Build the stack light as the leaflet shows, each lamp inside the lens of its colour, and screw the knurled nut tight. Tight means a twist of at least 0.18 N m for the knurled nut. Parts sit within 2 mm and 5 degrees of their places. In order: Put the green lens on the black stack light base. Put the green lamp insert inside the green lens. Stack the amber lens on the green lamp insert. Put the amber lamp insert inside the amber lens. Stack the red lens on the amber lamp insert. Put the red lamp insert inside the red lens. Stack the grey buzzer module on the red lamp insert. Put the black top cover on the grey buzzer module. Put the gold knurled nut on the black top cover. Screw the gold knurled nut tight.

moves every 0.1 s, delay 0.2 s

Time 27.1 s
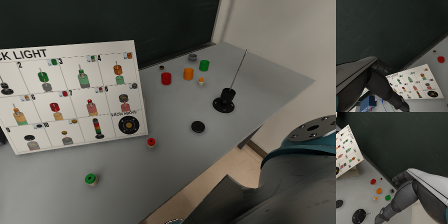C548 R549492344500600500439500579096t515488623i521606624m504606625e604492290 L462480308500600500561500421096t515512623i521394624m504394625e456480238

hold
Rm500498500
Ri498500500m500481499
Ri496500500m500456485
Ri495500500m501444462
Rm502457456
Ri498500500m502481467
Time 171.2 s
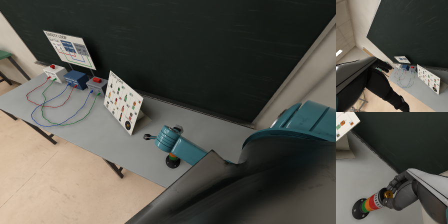C548 R508646332500600500537499593023t516525625i524563625m507564625e564612278 L463463306488598517560521423096t515512623i521394624m504394625e467477237

R498500498499443501500t500498500
R498500498499443501500t500501500
R498499498499443501500
R499500497499445500500
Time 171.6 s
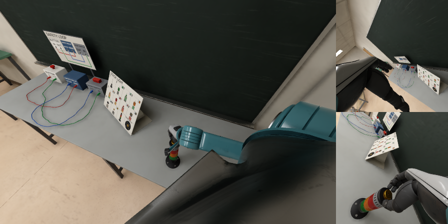C548 R508646332501600501451500587033t515522624i524569625m507570625e593592296 L463463306488598517560521423096t515512623i521394624m504394625e467477237

R500499498498451500500i500501500
R501499499498458501500
R501499500499461501500
R502499501500463500500
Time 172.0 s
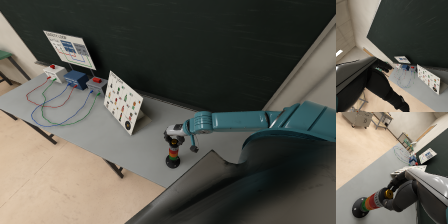C548 R507646332501600501405501530032t515523624i524570625m507570625e597572315 L463463306488598517560521423096t515512623i521394624m504394625e467477237

R501499501499463500500
R501500500499462500500
R500499499499455501500
R500499499499449500500
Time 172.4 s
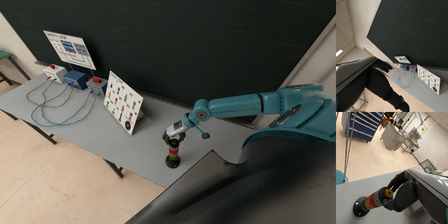C548 R508646332501600501401501483032t515523624i524571625m507570625e593569321 L463463306488598517560521423096t515512623i521394624m504394625e467477237

R499499500499446500500
R499500500500445500500
R500500500500445500500
R500500501500445499500e456505516
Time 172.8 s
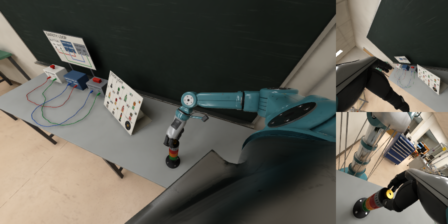C548 R508646332499600500444500417032t515523624i524570625m507570625e577577327 L463463306488598517560521423096t515512623i521394624m504394625e467477237

R501500501501445498500
R501500501501446499500
R500501500501446499500
R500501501501445499500e469489512
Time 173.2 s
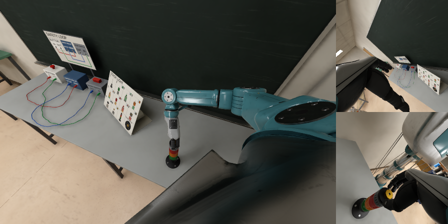C548 R508646332499600500522500402032t515523624i524570625m507570625e560579332 L463463306488598517560521423096t515512623i521394624m504394625e467477237

R500500501502445499500e470475517
R501500501501448499500e475473516
R501500500500458499500e480478511
R501500500500471500500e486483508
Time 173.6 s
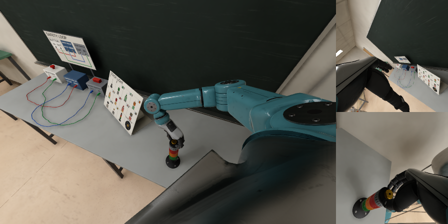C548 R507646332500600500585501448032t515523624i524570625m507570625e548572338 L463463306488598517560521423096t515512623i521394624m504394625e467477237

R500500500500485500500
hold
hold
Rt500502500i500498500m500497500
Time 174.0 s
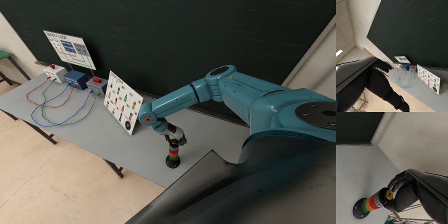C548 R508646332500600500598500482032t515523624i524570625m507570625e544567340 L463463306488598517560521423096t515512623i521394624m504394625e467477237

R500500500500501500500t500504500i500496500m500496500
Rm500496500
R500500500500502500500t500503500i500496500m500496500
Rt500503500i500496500m500496500
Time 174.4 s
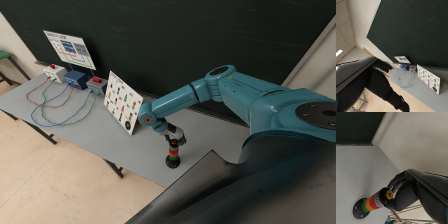C548 R508646332500600500598500481026t515526624i524567625m507567625e544567340 L463463306488598517560521423096t515512623i521394624m504394625e467477237

R500500500500501500500t500503500i500496500m500496500
R500500500500501500500t500498500i500496500m500501500
R500500500500503500500t500498500i500496500
R501500500500510500500t500506499i499498500m500497499
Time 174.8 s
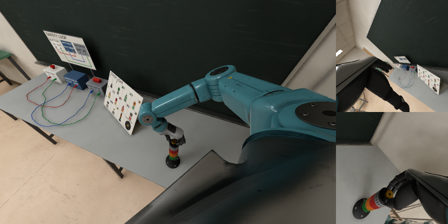C548 R508646332500600500598500479021t515528624i524564625m507564625e544567340 L463463306488598517560521423096t515512623i521394624m504394625e467477237

R501500500500519500500t501518495i498493497m499491497
R501500500500533500500t502520495i498493497m499490497
R501500500500545500500t502516496m499493498
R501500499500551501500t503518495i499493498m500492497e523500499
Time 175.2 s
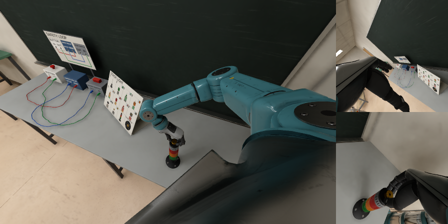C548 R508646332500600500588500452018t514529624i524562625m506563625e547568339 L463463306488598517560521423096t515512623i521394624m504394625e467477237

R501500499500552501500t503521493i499491497m500490496
R500500499500553500500t503524491i498489496m500489495
R500500500500553500500t504527490i498488496m499488495
R500500500500552500500t504529488i497487495m499486494
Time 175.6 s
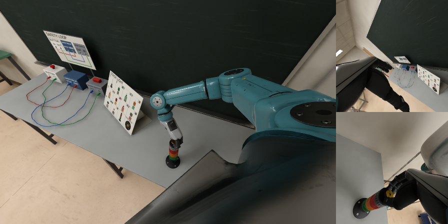C548 R508646332500600501530500405017t514530624i524561625m506562625e558569338 L463463306488598517560521422096t515512623i521394624m504394625e467477237

R500500500500552501500e540491492
R499500500500552501500
R499500500500552501500i498486495
R499500501500552501500
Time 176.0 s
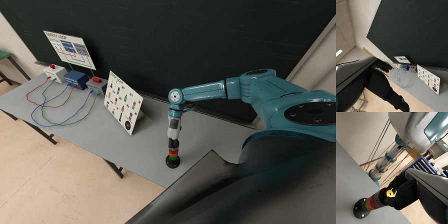C548 R508646332501600500464501407017t515531624i523562625m505562625e570567336 L463463306488598517560521422096t515512623i521394624m504394625e466477237

R499500501501551501500
R499500501501543500500
R499500501500534501500
R499500502500530501500
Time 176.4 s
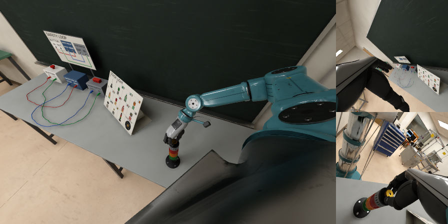C548 R508646332501600501408501462016t515531624i524562625m505562625e587561329 L463463306488598517560521423096t515512623i521394624m504394625e466477237

R499500501500529500500
R499500501500529500500e511507488
R499500501500529500500
R500500502500530500500e509515485
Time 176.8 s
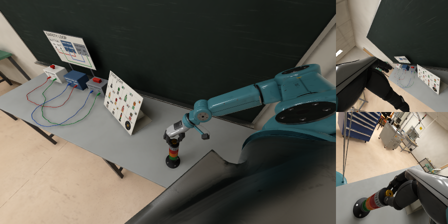C548 R508646332501600500400501504016t515531624i524562625m505562625e592560326 L463463306488598517560521423096t515512623i521394624m504394625e467477237

R500501502500535500500
R500500502501542500500
R500500503501547500500
R500500503501551501500
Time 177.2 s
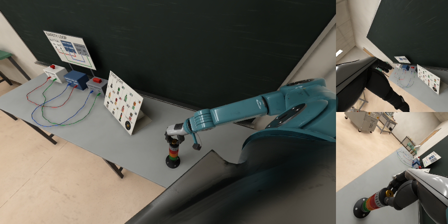C548 R508646332501600499411501545016t514531624i524562625m505562625e595565321 L463463306488598517560521423096t515512623i521394624m504394625e467477237

R500500503501553500500
R501500504501553500500e470550480
R501500503501547499500e467543482
R502500503501537499500
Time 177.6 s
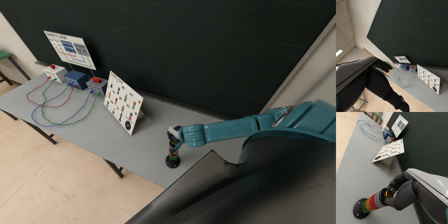C548 R507646332499600500473500596016t511530623i524561625m506562625e588587311 L463463306488598517560521423096t515512623i521394624m504394625e467477237

R502500502500524499500
R501500502500511499500t511529488
hold
hold
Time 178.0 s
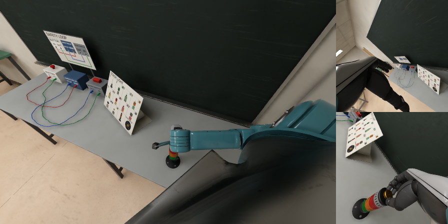C548 R508646332499600500510500599015t509530623i524561625m506559624e580596306 L463463306488598517560521423096t515512623i521394624m504394625e467477237

R499500501500510500500t512529488m500490495
R499500501500521500500
R499500501500524500500
R497499502500523500500t513529488i497485494m500493496
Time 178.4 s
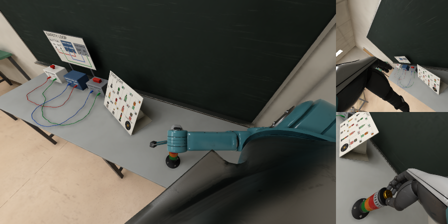C548 R508646332500600500526500597014t510531623i524562625m506558623e575600304 L463463306488598517560521423096t515512623i521394624m504394625e466477237

R494498503500521501500e471522474
R494498504500521501500e461531447
R495499503500522501500t516528489i497485494m500495498e452529437
R496499503501524500500e446519445
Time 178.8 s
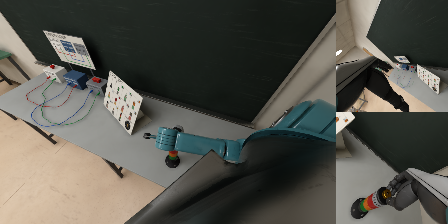C548 R508646332500600500556500583011t507533622i524561625m506556622e563610291 L463463306488598517560521423096t515512623i521394624m504394625e466477237

R495499504501522500500t511528489i498484495m499493498e449509461
R494499505501513500500e467503481
hold
Rt512524490i496484494m500493497
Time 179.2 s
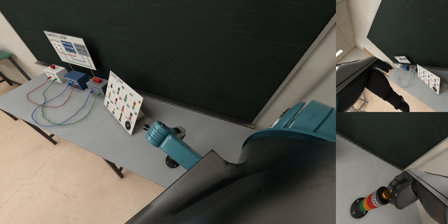C548 R509646332500600500578500563001t506540621i524560625m505551621e548615275 L463462306488598517560521423096t515512623i521394624m504394625e466478238

Ri496484494
Rt513523491i497485495
Rt512511496i499493497m500501500
R493498504t508492502i500507500m501514503
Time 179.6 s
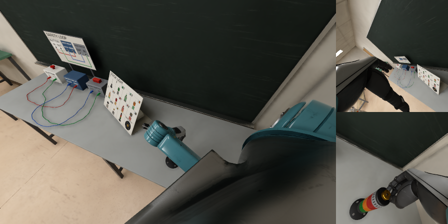C548 R509646332501600500579499562000t504541620i523558625m505551622e545615273 L463462306488598517560521423096t515512623i521394624m504394625e466477237

R493498504t505480503i500512500m501517503
Rt506478503i500514500m501520503
R494498504500499501500t509479503i500512501
R496498502t512486501i500506500
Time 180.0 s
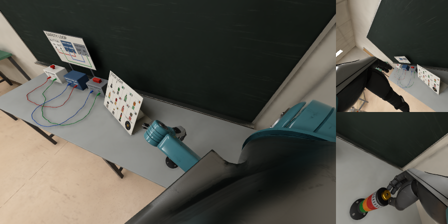C548 R509646332501600500579499562021t505530622i524566625m506565624e545615273 L463463306488598517560521423096t515512623i521394624m504394625e466478237

R498498500500497500500t506497500
R499497500500494500500t502503500
R499492500500490500500
R500487500500486500500
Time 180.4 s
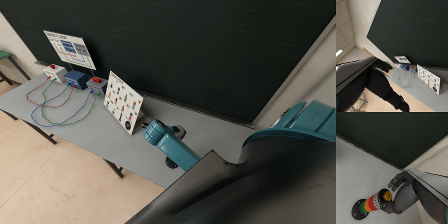C548 R508645332500600500577499564045t517515624i524574625m506574625e545615273 L463463306488598517560521423096t515512623i521394624m504394625e467477237

R502484501500483500500
R508483505500482500500
R521486514499483500500
R533491523500486501500e532495501
